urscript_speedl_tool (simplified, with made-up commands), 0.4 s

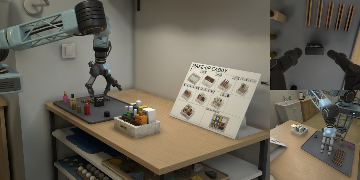R -204 458 1936, -9 98 15, 78 -3 63, 64, tips 0 -45 175, 30 124 157, 0 42 178, -30 123 158. Camera 544, 0 22 97, 100 1 0

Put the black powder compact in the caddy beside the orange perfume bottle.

speedl(in_tool([-0.009, 0.000, 0.046, 0.00, 0.00, 0.01]), a=5)
rq_move(150)
set_thumb([0.000, 0.000, 0.000])
set_index([0.000, 0.001, -0.003])
set_middle([0.000, 0.001, 0.002])
set_ring([0.000, 0.000, 0.000])
